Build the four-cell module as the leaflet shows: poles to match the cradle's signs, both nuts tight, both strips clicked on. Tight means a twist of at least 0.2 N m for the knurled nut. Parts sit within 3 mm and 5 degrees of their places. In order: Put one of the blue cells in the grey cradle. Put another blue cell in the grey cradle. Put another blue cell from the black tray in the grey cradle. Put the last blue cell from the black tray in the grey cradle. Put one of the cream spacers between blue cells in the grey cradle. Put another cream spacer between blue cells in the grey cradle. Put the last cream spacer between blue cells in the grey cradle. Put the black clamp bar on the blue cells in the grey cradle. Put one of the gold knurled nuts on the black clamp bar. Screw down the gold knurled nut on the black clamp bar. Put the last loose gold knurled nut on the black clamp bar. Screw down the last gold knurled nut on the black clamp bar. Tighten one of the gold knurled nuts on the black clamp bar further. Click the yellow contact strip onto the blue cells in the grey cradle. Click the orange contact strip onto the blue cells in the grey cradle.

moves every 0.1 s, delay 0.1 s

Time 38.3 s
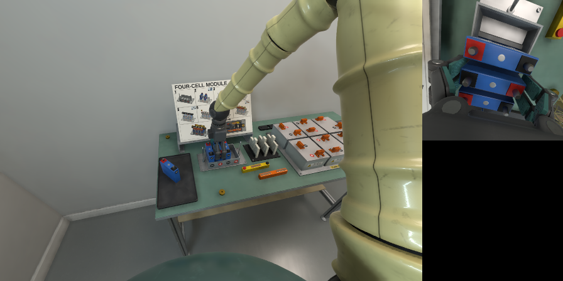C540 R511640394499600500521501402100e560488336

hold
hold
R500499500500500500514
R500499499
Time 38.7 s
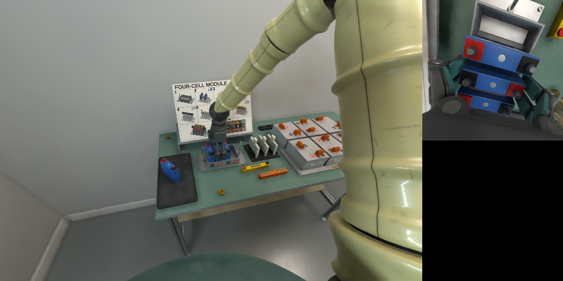C540 R511641394499600500521501402100e560489336

hold
hold
R500499500
R500489500
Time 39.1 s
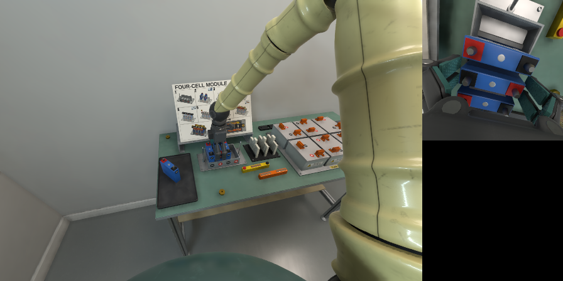C540 R511641394499600500521501402112e560489336

R497478499500499500500
R487470493500495500500
R474468487500491500500
R458476480500486500500e488490489
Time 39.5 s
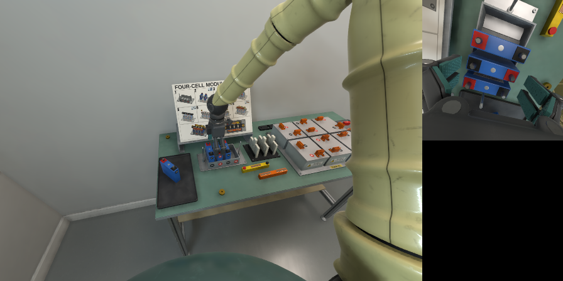C540 R507631392498600501526501403112e561485332

R448487475500482499500e479496496
R444493473499481499500e473499499
R442493473499481500500e473500499
R443492473500481500500e473502500
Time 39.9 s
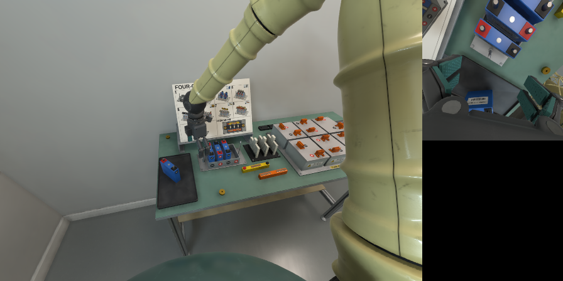C540 R484625381499600500550500413112e553481328

R444492473500481500500e473503500
R446496475499481500500e472505502
R452501478499484500500e473508503
R469509486500490500500e480509505
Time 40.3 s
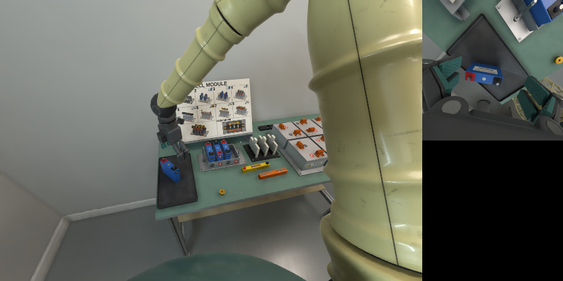C540 R460622370501600500573500431112e540482328

R486515493500495501500e487509507
R497511498
hold
hold
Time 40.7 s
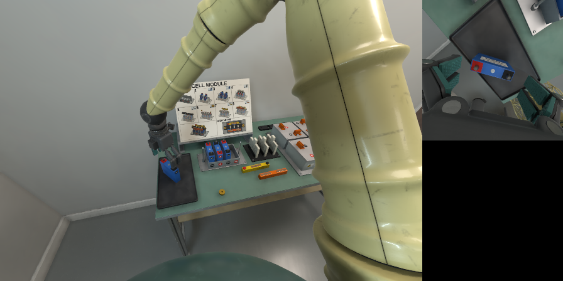C540 R454627367500600500577500437112e533486330

hold
R500508499500500501500
R500518499500500502500
R500526499
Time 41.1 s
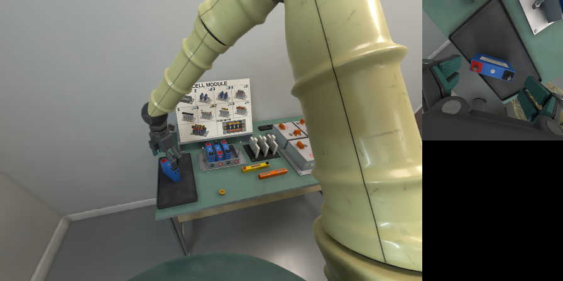C540 R454629367499600500577501437112e533486330

R501529500e488513510
R501524500e491512508
R500516500e493508505
R500508499e496503502
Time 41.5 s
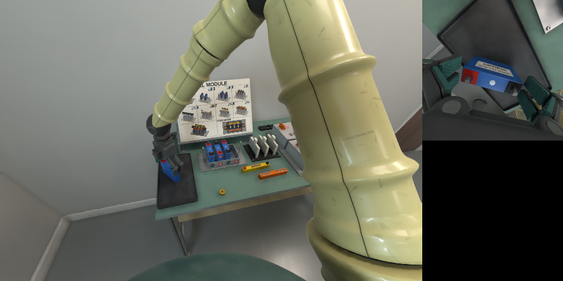C540 R455640367498600500577501436112e528491334

hold
hold
hold
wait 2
R499499500500500500476
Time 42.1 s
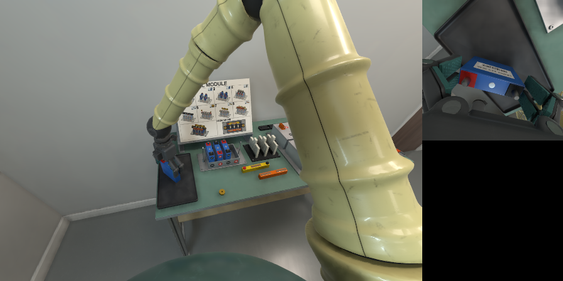C540 R454641367498600500577502436112e527492335

hold
R500500500
hold
R500495500
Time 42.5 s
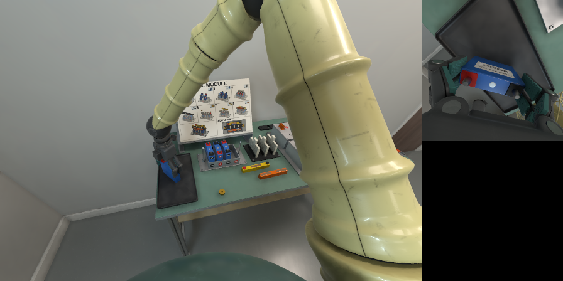C540 R454641367498600500577502436100e527492335

R500486500
R500471500
R501456499e522481487
R506448502500494500500e534482490
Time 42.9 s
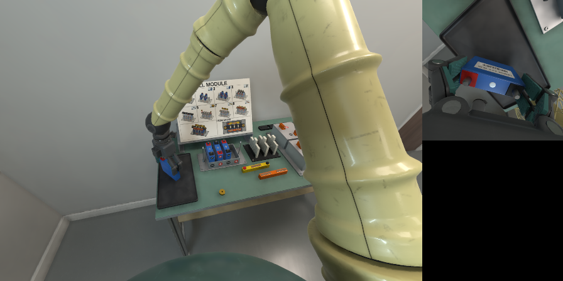C540 R455635367498600500577502436100e530489332

R516447507500485500500e546486494
R526455511500476500500e555494501
R533468514499470500500
R537481516499467500500
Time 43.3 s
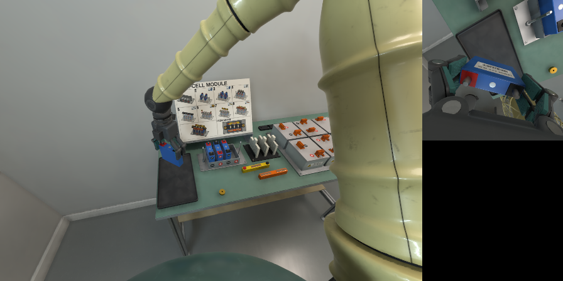C540 R461614370498600500589502454100e549483330

R538491516500465500500e554517515
R538495515500464499500e552520514
R538496516500464499500e549521511
R539497516500465500500e548522509
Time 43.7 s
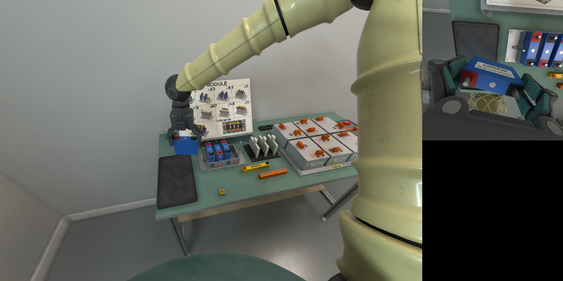C540 R477609376499600499600501505100e573489335

R539496516500465500500e547522506
R538496515500465499500e544522504
R537497515500464499500e542523502
R536497516500465500500e540522500
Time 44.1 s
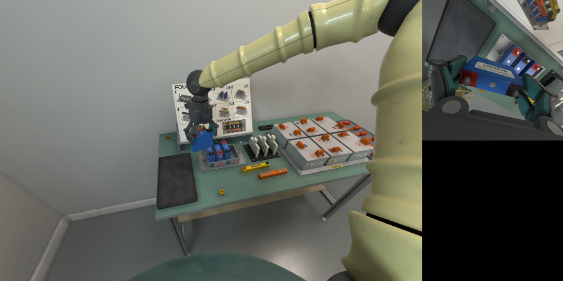C540 R495608383499600499583501556100e594499338

R537496516500465500500e540522498
R538497516500465500500e538522497
R538499515500465500500e536522495
R536504515501465500500e533523495
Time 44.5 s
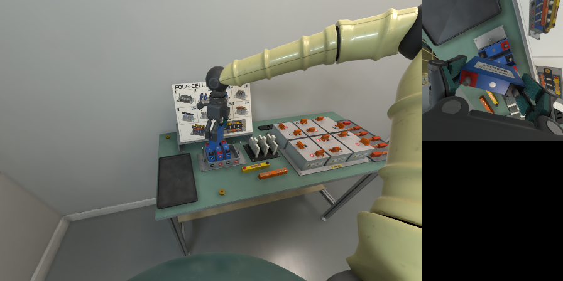C540 R512608390500600499541501591100e612509338

R536511515501465500500e531526497
R532523514500470500500e525527500
R524534510500478500500e516525504
R514536506500487499500e508520506
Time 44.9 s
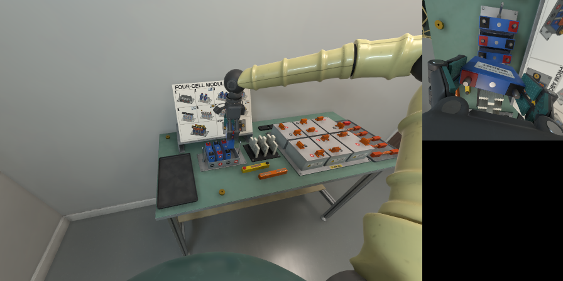C540 R528613397499600500491500600100e625521336

R505526502500494500500
R500514499
R500504498
hold
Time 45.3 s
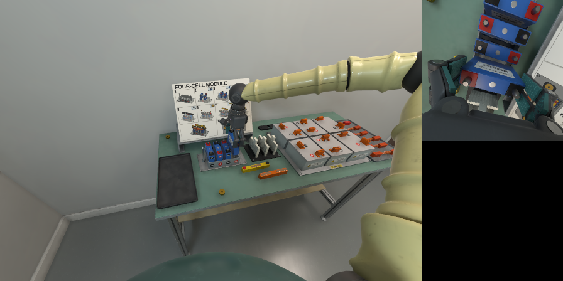C540 R532626398500600499478500598100e627527338

R498498500
R498498500
R500499499501500499500
R502502499
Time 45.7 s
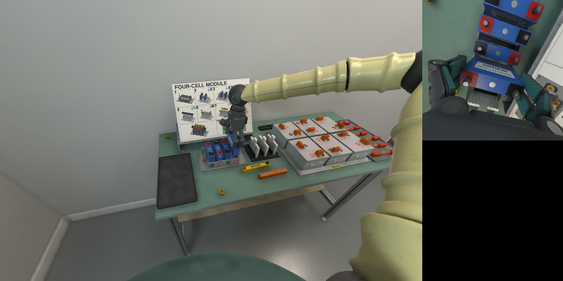C540 R532627398500600500479500598100e627527339

R502506499501500500500
R501510500
R500516500
R499523499e497511508
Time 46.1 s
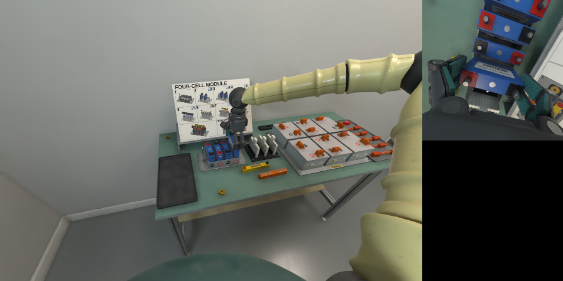C540 R532630398500600501479499598100e627528339

R499526500e498513508
R500519500
R500508500
hold
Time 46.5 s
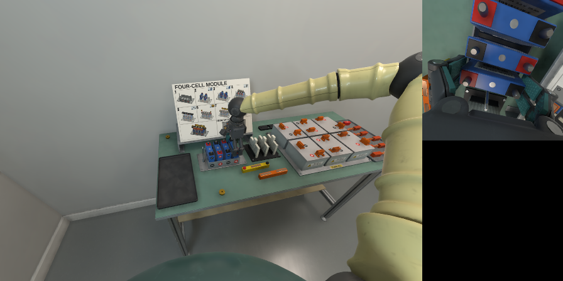C540 R532640398500600500479500598100e626532342

hold
R499499500
hold
R499500500501500500514
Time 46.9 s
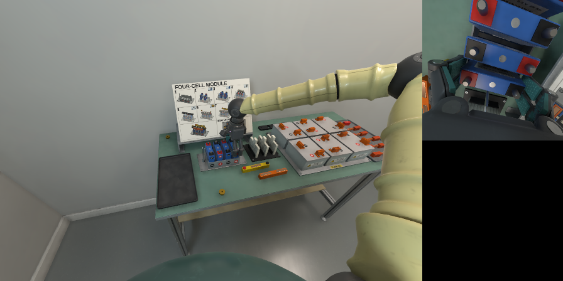C540 R532641398500600500479500598100e626532342

hold
hold
hold
R500495499
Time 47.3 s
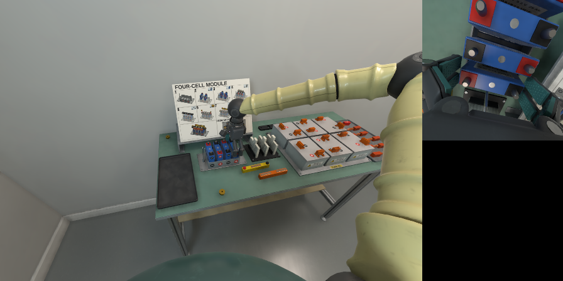C540 R532641399500600501479499598112e626532342

R500485499
R502475500500504500493
R507468502500511500500e508489489
R513471504500520500481e511490487
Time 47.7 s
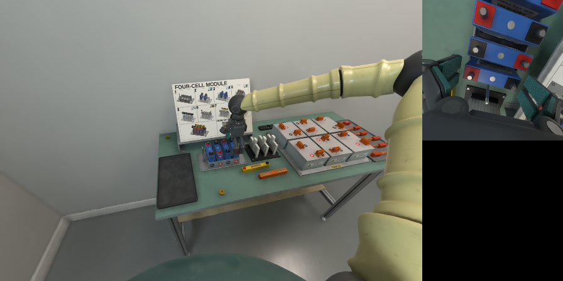C540 R533635398500600501481499598109e627529340

R519481507499529500500e510491487
R522489508499534500479e509493488
R523491508500536500500e509494489
R523491507500536500481e509493489
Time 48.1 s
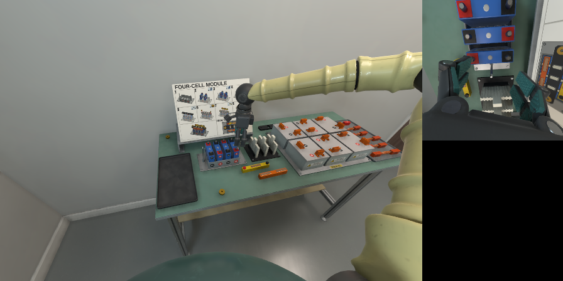C540 R541626401500600500522500598079e631525334

R523491508500535500500e508493489
R523492508500535500482e507494490
R523492507500535499500e507494489
R523494507500535499478e506494490
